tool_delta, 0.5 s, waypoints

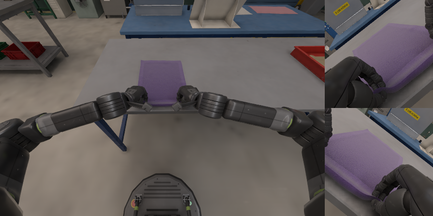R 86 439 352, -15 96 23, -19 -26 95, 2, tips 15 38 124, 21 55 125, 4 55 126, -13 50 122, -28 52 109. L -88 439 350, 15 96 23, -19 26 -95, 4, tips 16 -39 123, 21 -57 125, 4 -58 125, -13 -53 121, -28 -55 109. Base. Head 0 46. Camera 465, 0 81 58, 100 0 0

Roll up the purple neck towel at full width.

R498506497528506504498t501510497i500495498m500497499r500500500l500499500 L498493497472505496496t501492498i499504498m499502499r500500500l500500500 B500500500
